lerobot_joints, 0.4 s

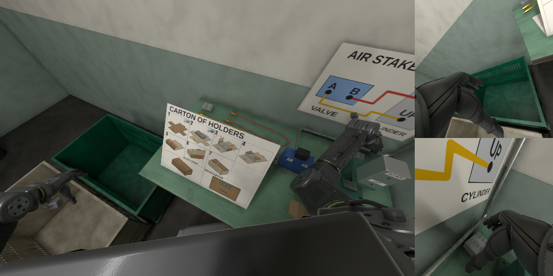R joints 26 20 53 74 -39 -64 65, 388 -717 99, 26 -27 -93, -40 -90 15, 80, tips 12 -7 104, 18 85 106, 3 85 105, -10 86 102, -23 84 88. L joints -44 47 34 122 53 -54 5, 342 438 97, 0 0 -100, -100 0 0, 81, tips 13 10 103, 18 -89 104, 3 -89 105, -11 -90 102, -24 -88 86. Torso joints 782. Base. Camera 124 -9 641, 57 -7 -82, -12 -99 0
{"right_j1.pos": 26.2, "right_j2.pos": 20.1, "right_j3.pos": 52.9, "right_j4.pos": 73.7, "right_j5.pos": -38.8, "right_j6.pos": -64.2, "right_j7.pos": 65.0, "right_grip.pos": 99, "right_thumb_x.pos": 12.5, "right_thumb_y.pos": -7.1, "right_thumb_z.pos": 104.3, "right_index_x.pos": 17.7, "right_index_y.pos": 85.3, "right_index_z.pos": 105.5, "right_middle_x.pos": 3.3, "right_middle_y.pos": 85.5, "right_middle_z.pos": 105.2, "right_ring_x.pos": -10.5, "right_ring_y.pos": 85.8, "right_ring_z.pos": 102.2, "right_little_x.pos": -23.2, "right_little_y.pos": 84.5, "right_little_z.pos": 87.6, "left_j1.pos": -44.1, "left_j2.pos": 47.5, "left_j3.pos": 34.1, "left_j4.pos": 122.0, "left_j5.pos": 53.2, "left_j6.pos": -54.3, "left_j7.pos": 4.8, "left_grip.pos": 100, "left_thumb_x.pos": 12.6, "left_thumb_y.pos": 10.3, "left_thumb_z.pos": 103.3, "left_index_x.pos": 17.8, "left_index_y.pos": -89.0, "left_index_z.pos": 104.3, "left_middle_x.pos": 3.3, "left_middle_y.pos": -89.5, "left_middle_z.pos": 105.3, "left_ring_x.pos": -10.6, "left_ring_y.pos": -90.1, "left_ring_z.pos": 102.1, "left_little_x.pos": -23.6, "left_little_y.pos": -87.9, "left_little_z.pos": 85.8, "t1.pos": 781.7, "forward.pos": 0.0, "left.pos": 0.0, "turn_left.pos": 0.0}

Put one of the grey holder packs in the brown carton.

{"right_j1.pos": 32.7, "right_j2.pos": 26.5, "right_j3.pos": 55.3, "right_j4.pos": 56.5, "right_j5.pos": -48.4, "right_j6.pos": -65.3, "right_j7.pos": 82.2, "right_grip.pos": 99, "right_thumb_x.pos": 12.5, "right_thumb_y.pos": -7.4, "right_thumb_z.pos": 105.0, "right_index_x.pos": 17.7, "right_index_y.pos": 85.5, "right_index_z.pos": 105.6, "right_middle_x.pos": 3.4, "right_middle_y.pos": 85.5, "right_middle_z.pos": 105.6, "right_ring_x.pos": -10.5, "right_ring_y.pos": 85.5, "right_ring_z.pos": 102.3, "right_little_x.pos": -22.7, "right_little_y.pos": 85.4, "right_little_z.pos": 87.1, "left_j1.pos": -44.1, "left_j2.pos": 47.5, "left_j3.pos": 34.1, "left_j4.pos": 122.0, "left_j5.pos": 53.2, "left_j6.pos": -54.3, "left_j7.pos": 4.8, "left_grip.pos": 100, "left_thumb_x.pos": 12.6, "left_thumb_y.pos": 10.3, "left_thumb_z.pos": 103.3, "left_index_x.pos": 17.8, "left_index_y.pos": -89.0, "left_index_z.pos": 104.3, "left_middle_x.pos": 3.3, "left_middle_y.pos": -89.5, "left_middle_z.pos": 105.3, "left_ring_x.pos": -10.6, "left_ring_y.pos": -90.1, "left_ring_z.pos": 102.1, "left_little_x.pos": -23.6, "left_little_y.pos": -87.9, "left_little_z.pos": 85.8, "t1.pos": 781.7, "forward.pos": 0.1, "left.pos": 0.1, "turn_left.pos": 0.0}
